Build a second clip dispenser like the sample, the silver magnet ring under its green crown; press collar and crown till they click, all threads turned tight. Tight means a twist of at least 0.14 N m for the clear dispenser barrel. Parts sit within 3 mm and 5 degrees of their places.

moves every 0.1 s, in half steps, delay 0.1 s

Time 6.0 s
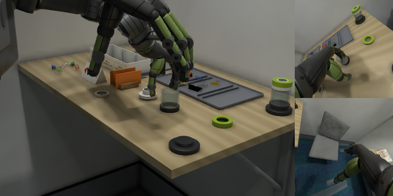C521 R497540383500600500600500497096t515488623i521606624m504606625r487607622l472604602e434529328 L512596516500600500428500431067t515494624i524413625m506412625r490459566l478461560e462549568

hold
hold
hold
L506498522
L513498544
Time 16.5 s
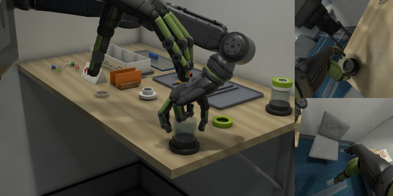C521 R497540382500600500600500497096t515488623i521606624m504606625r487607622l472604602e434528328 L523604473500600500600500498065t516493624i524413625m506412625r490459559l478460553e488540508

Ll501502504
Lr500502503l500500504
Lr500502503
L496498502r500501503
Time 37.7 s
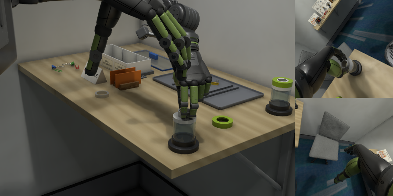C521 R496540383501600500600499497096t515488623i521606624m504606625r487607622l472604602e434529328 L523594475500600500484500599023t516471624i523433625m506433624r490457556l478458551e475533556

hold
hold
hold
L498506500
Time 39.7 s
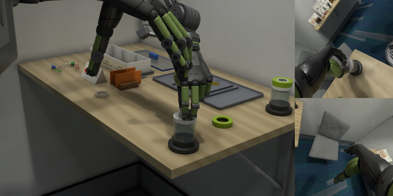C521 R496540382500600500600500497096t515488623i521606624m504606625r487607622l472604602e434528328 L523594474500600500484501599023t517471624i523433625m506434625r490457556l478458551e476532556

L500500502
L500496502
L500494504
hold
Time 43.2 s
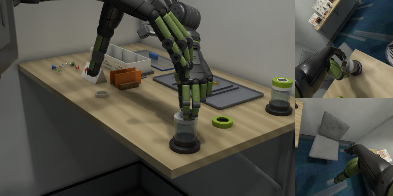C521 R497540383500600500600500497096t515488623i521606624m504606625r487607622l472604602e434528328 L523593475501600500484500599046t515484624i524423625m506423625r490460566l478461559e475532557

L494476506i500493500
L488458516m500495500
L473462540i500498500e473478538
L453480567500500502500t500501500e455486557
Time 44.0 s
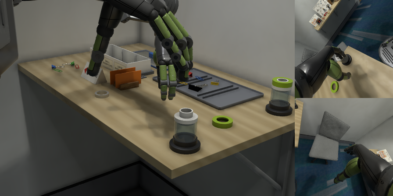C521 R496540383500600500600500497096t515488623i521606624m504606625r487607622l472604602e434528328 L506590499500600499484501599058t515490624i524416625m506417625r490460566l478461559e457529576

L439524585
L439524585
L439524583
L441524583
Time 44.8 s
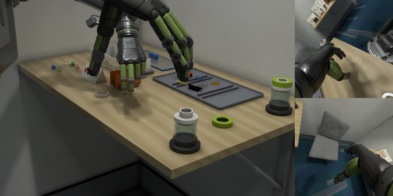C521 R496540383500600500600500498096t515488623i521606624m504606625r487607622l472604602e434528328 L481601536501600500485501599059t515490624i524416625m506417625r490460566l478461559e418530591

L439524583
L441522583
L445520577e442494499
L451520567500500502500e452498499
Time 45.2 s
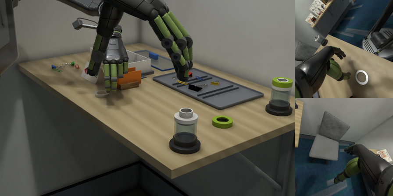C521 R496540383500600500600500497096t515488623i521606624m504606625r487607622l472604602e434528328 L469606554501600499484501599059t515490624i524416625m506417625r490460566l478461559e403528591

L463514553e468500499
L475508538
L486504518
L496502504
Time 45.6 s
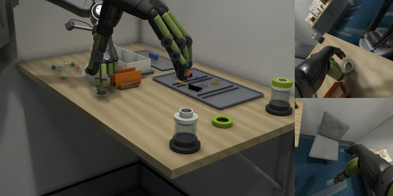C521 R496540383501600500600499498096t515488623i521606624m504606625r487607622l472604602e434528328 L464608561500600499484501599059t515490624i524416625m506417625r490460566l478461559e397528591

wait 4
L500498498
hold
hold
L504510498
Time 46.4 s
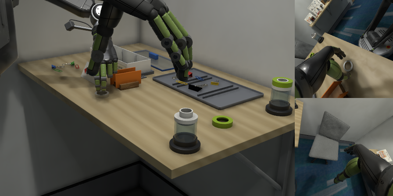C521 R496540383500600500600500497096t515488623i521606624m504606625r487607622l472604602e434528328 L464608561500600499484501599059t515490624i524416625m506417625r490460566l478461559e398528591

L508522500
L506530500
L500532500t500494500i500506500m500506500
L500522500t500496500i500502500m500502500
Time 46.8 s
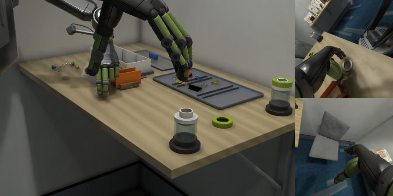C521 R496540383500600500600500497096t515488623i521606624m504606625r487607622l472604602e434528328 L466615561500600499484501599056t515489624i524418625m506418625r490460566l478461559e402528591

L500508500t501484498i499508499m500507498r500500498l501500499
Lt500496500i500505500m500505500r500500501l501500500
Lt500496500r500500501
Lt500503501i500504501m500503501l500500501
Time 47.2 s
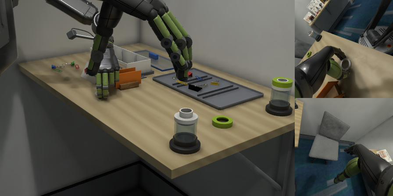C521 R496540383501600500600499497096t515488623i521606624m504606625r487607622l472604602e434528328 L466615560500600499484501599043t515481624i523423625m507424625r490460566l479461559e402528591

L498502500t500499500i500501500m500501500
Lt501483497i499508499m499507498r500500498l500500499
Lt502468491i499514497m499513496r500500497l500500497
L500500500t503465488i499517496m499516495r500500497l501500497
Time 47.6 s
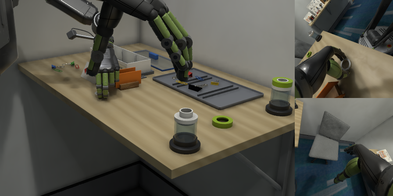C521 R496540383500600500600500497096t515488623i521606624m504606625r487607622l472604602e434528328 L466615560500600499484501599038t515478624i523424625m506426625r490460564l479461557e402528591

L506484492502500500500t502471490i499516496m500515495r500500497l501499497
L516464478t502473492i499517497m500515496r500500497
L531454453t501480495i499512498m500512497r500500497l500500498
L545456431t501487498i499509499m500508499r500500497l500500498
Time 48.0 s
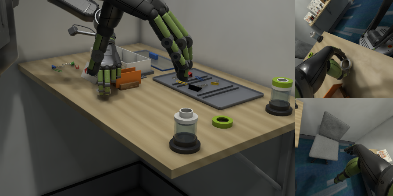C521 R496540383500600500600500497096t515488623i521606624m504606625r487607622l472604602e434528328 L469609555500600500484500599038t515478624i524425625m506426625r490460561l479460555e403528591

L555460419t501490498i499506499m500506499l500500498
L559464415t501492499i499505499m500504499r500499497l500499498
L559468415t501494499i499503499m500502499
L559468415r500499499l500499499
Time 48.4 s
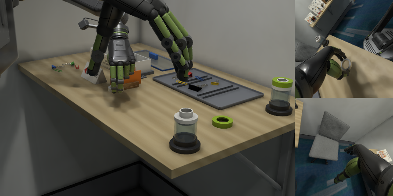C521 R497540383500600500600500497096t515488623i521606624m504606625r487607622l472604602e434528328 L483601535500600500485500599040t515480624i524425625m506426625r490459558l479460552e417530591

L557470413t500492499r499498500
L557470413t500489498i500506500m500505499e586502483
L557470413498500498500t501486497i499507499m500506498r500499499e590496475
L557468415t501486497i499508499m500507498r500499499l500499499e590490469
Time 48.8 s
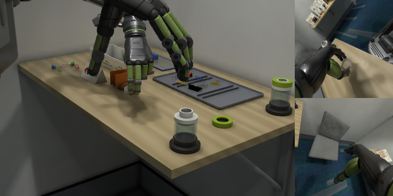C521 R497540383500600500600500497096t515488623i521606624m504606625r487607622l472604602e434528328 L496595516500600500485500599039t515479624i524425625m506426625r490458557l478459552e436531587

L557470415r500499498e589494461
L557470415m500506499e585494457
L555470415e583490451
L557468415t501485497i499508499m500507499
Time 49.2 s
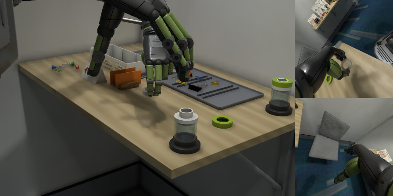C521 R497540383500600500600500497096t515488623i521606624m504606625r487607622l472604602e434528328 L508589497500600500485500599039t515479624i523425625m506426625r490457556l478458551e455529577

L557472415t501484497i499509499m500508498
L557474415
L553484421t501485497
L545494429t501486497i499508498m500507498
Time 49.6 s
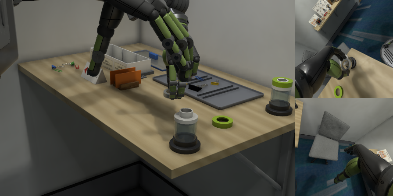C521 R497540383500600500600500497096t515488623i521606624m504606625r487607622l472604602e434528328 L519585481499600500485500599038t515479624i523425626m506426625r490457556l478458551e471528563

L529512454t501488498i499507499m500506499e533504457
L514524478t501489498i500506499m500505499e518506476
L502518496
Lt501491499i499505499m500504499
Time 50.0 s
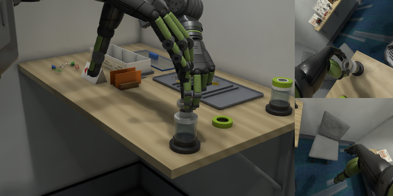C521 R497540382500600500600500497096t515488623i521606624m504606625r487607622l472604602e434528328 L524588474500600500485500599039t515480624i524425626m506426626r490457556l478458551e476529556

Lt501493499i499504499
Lm500503499r500500501l500500501
Lt500491499
Lt500490498i500505499m500504498
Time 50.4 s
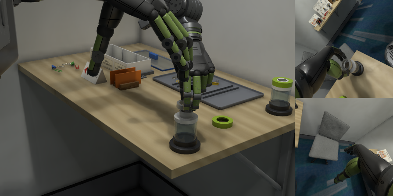C521 R497540382500600500600500497096t515488623i521606624m504606625r487607622l472604602e434528328 L524588474500600500485500599039t515480625i523425625m506426625r490457557l478458552e476529556

Lt500489498m500505499r500500499l501500500
L496498504t501489498i499506499
Lt501488498
hold
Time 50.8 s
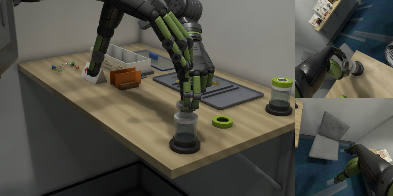C521 R497540383500600500600500497096t515488623i521606624m504606625r487607622l472604602e434528328 L523588475500600500485500599039t515480624i523425625m506426625r490457556l478458551e475529557

hold
L500504500t501489498
L502510500
L500512500
L498510500
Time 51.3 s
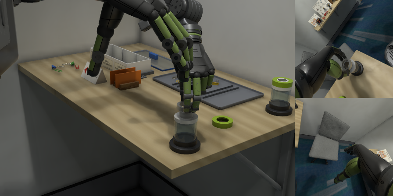C521 R497540382500600500600500497096t515488623i521606624m504606625r487607622l472604602e434528328 L524590474500600500485500599039t515480624i523425625m506426625r490457556l478458551e476530556

L498510502
L498512502
L498514502
L498514502
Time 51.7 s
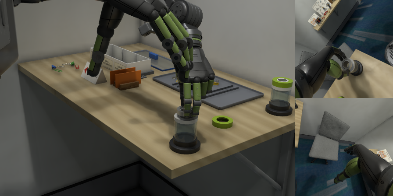C521 R497540383500600500600500498096t515488623i521606624m504606625r487607622l472604602e434528328 L524594474500600500485500599039t515480624i523425625m506426625r490457556l478458551e476532556

hold
L498504502t501488498m500505499l500500499
Lt501486497i499507499m500506498
Lt501484497i499508499m500507498
Lt501487498i499506500m500505499
L498502502t500496500i500502500m500502500
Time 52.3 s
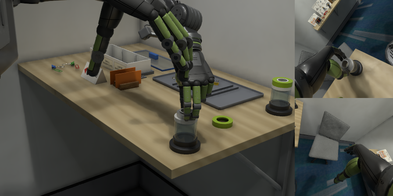C521 R496540383500600500600500497096t515488623i521606624m504606625r487607622l472604602e434528328 L524594474500600500485500599040t515481625i523425626m506426625r490457556l478458550e476532556

L498500502t500501500i500499500m500499500
Lt500503500i500497500m500497500
Lt500505500i500495500m500495500
Lt500510500i500490500m500489501r500502504l501502502
Lt500508500i500494500m500492501r500501504l501502505
Lt500504500m500496500r500502507l500501504
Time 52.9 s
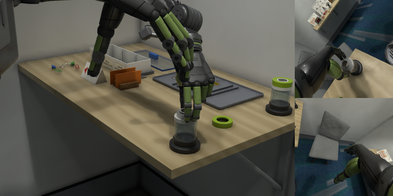C521 R497540383500600500600500498096t515488623i521606624m504606625r487607622l472604602e434528328 L524595474500600500485500599058t515489625i523416626m506417626r490459559l479460553e476532556

Ll499499504
L500494502t500505500i500495500m500495500r500501505l500501504
L512482506500496500500r500500502l501501504
L528474510500492500500m500496500r500500502
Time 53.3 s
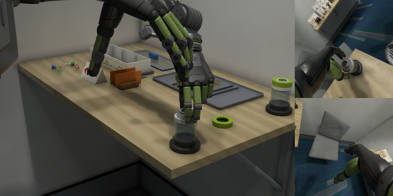C521 R497540383500600500600500497096t515488623i521606624m504606625r487607622l472604602e434528328 L524594474500600500484500599064t515493625i523414626m507414626r490460565l478460558e476532556

L554490515500484500500
L576514525500474500500e512506478
L581530539500466500500e514512478
L575538555500462498500e506516490
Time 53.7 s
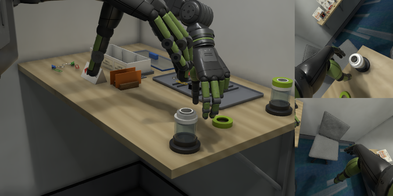C521 R497540382500600500600500497096t515488623i521606624m504606625r487607622l472604602e434528328 L540595480500600500466500594069t515495625i523411626m507411625r490460566l479461559e478533551

L555542571500462498500
L539538585500464498500
L523536588500468498500
L513532582500474500500
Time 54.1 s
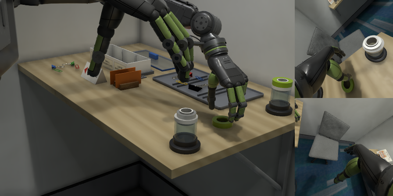C521 R497540382500600500600500497096t515488623i521606624m504606625r487607622l472604602e434528328 L550603494500600500445500583069t515495625i523411626m507411625r490460566l479461559e476537555

L507522564500486500500
L503514544e492504510
L500506524e496498504
hold
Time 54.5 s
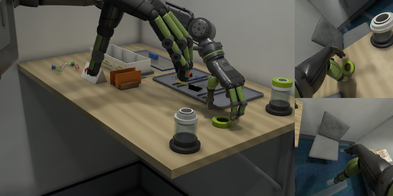C521 R497540383500600500600500498096t515488623i521606624m504606625r487607622l472604602e434528328 L552608506500600499437500578069t515495625i523411626m507411625r490460566l479461559e473538559

hold
hold
hold
L500510502
L502522502
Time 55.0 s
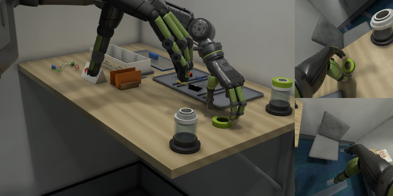C521 R497540383500600500600500497096t515488623i521606624m504606625r487607622l472604602e434528328 L552608507500600500437500578069t515495625i523411626m507411625r490460566l479461559e473539558

L500530502
L498528500t500495500i500505500m500506500
L498520502t500489500i500511500m500511500
L498508502t500499500i500499500m500501500
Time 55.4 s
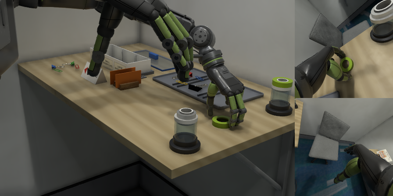C521 R497540383500600500600500497096t515488623i521606624m504606625r487607622l472604602e434528328 L552614507500600499437500578059t515490625i523417626m507417625r490460566l479461559e474543557

Lt500490499i500504500m500505499r500500499l500500499
Lt501476495i499512498m499512497r500500497l500500498
Lt503461490i499521497m499520495l500500497
Lt503466491r500500497
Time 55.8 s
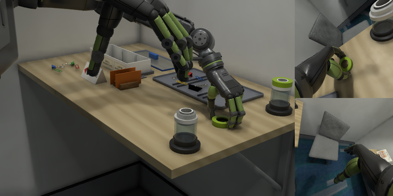C521 R496540383500600500600500497096t515488623i521606624m504606625r487607622l472604602e434528328 L552615507500600499437501578049t515483624i523419625m506420625r490460564l479461558e474543557

Lt502468491i499519497m500519495r500500497l501499498
Lt502473494i498516498m500516497r500500497l501499498
L496496500t501480496i499512499m500512498r500500497l501499498
L496478500502498500500t500486498i499508499m501509499r500500497l500500498
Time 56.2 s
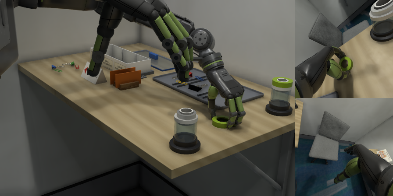C521 R497540383500600500600500497096t515488623i521606624m504606625r487607622l472604602e434528328 L552615507500600499437501578048t515483624i524420625m506421625r490460561l479460555e474543557

L496454498500496500500t500490499i499506500m501507499l500500498
L490430488500490498500t500493499i499504500m501505499r500499498l500500498
L478420474500482500500t500494499i499503500m500504499l500499498e492436520
L463420459500476500500t500492499l500499499e492426518
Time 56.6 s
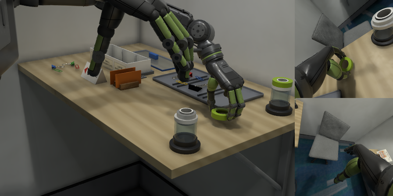C521 R497540383500600500600500498096t515488623i521606624m504606625r487607622l472604602e434528328 L551604505501600500433500574050t515485624i524420626m507421625r491459558l479460552e472533561

L451430445500474500500t501488499i499505500m500506499r499498499e494430508
L445442437500474500500t501482497i499508499m500509498e496434500
L441452433498474500500t501481497i499509499
L437458429498474500500t501482497r500499499
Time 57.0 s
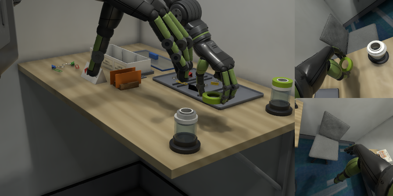C521 R496540383500600500600500497096t515488623i521606624m504606625r487607622l472604602e434528328 L540590493501600501420500560049t515485624i524420626m506421625r490458557l478459552e471519562

L437466429500474502500t501484498i499508499l500500499
L441476433500478502500t501485498i499507499m500508498
L447490441498484500500t501486498
L463510463i499506499
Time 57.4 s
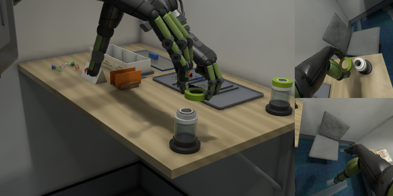C521 R497540382500600500600500497096t515488623i521606624m504606625r487607622l472604602e434528328 L527585478500600501411500546049t515485624i524420626m506421625r490457556l478459551e474516556

L482522482t500486498m500507499
L492516496
hold
L498498502
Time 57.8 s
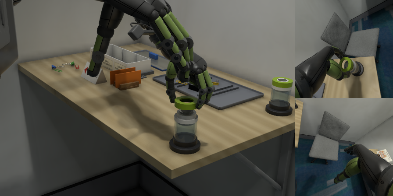C521 R497540383500600500600500497096t515488623i521606624m504606625r487607622l472604602e434528328 L523588474500600500410500544049t515485624i524420625m506421625r490457556l478459551e476518555

hold
L498500502
L500508502e502496496
L500514502e504502494
L498512502
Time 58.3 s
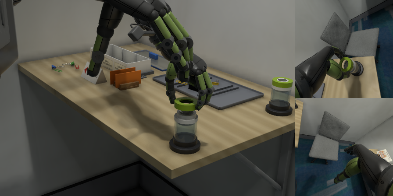C521 R497540382500600500600500497096t515488623i521606624m504606625r487607622l472604602e434528328 L523589474500600500410500544049t515485624i524420625m506421625r490457556l478459551e476518554

L498510502
L498510502
L498512502
L498514502
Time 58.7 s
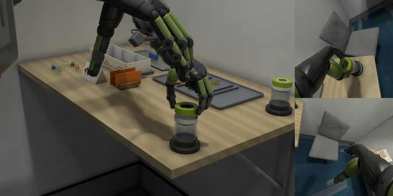C521 R497540383500600500600500498096t515488623i521606624m504606625r487607622l472604602e434528328 L523593474500600500410500544049t515485624i524420625m506421625r490457556l478459551e476520554

L498514500
hold
L498502502
Lt502485498m500508498
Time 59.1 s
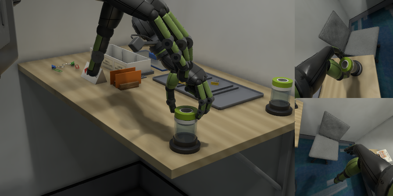C521 R497540382500600500600500497096t515488623i521606624m504606625r487607622l472604602e434528328 L524594474501600500410501544049t515485624i523421625m506421625r490457556l478459551e477521554

hold
Lt502481497i499509499m500510498l500500501
L498506502t503468492i499515498m500515496r500500501
L498510502t504460488i498519497m500520494
L496514502t504460487
L498516502t504459487i498520496m500520494r500500499
L498514502l501500499
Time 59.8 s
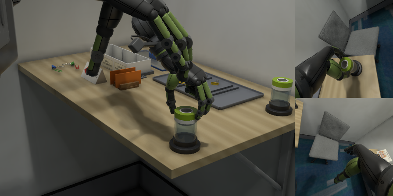C521 R496540383501600500600499497096t515488623i521606624m504606625r487607622l472604602e434528328 L523595474501600500410501544048t515484624i524422625m506422625r490457557l478459552e477521554

hold
L498506502
L498498502
hold
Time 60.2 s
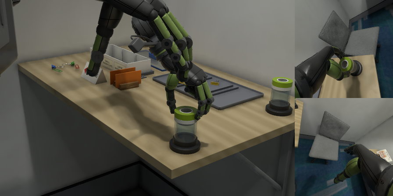C521 R497540383500600500600500497096t515488623i521606624m504606625r487607622l472604602e434528328 L523595474500600500410500544047t515484624i524422625m506422625r490457556l478459551e477521554

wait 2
L498498502t502478496i499510499m500510498
L498496502t500501500i500501500m500501500
Lt500502500i500498500m500498500
Lt500504500i500496500m500496500
Lt500511499i500490500m500490500r500501502l500501501
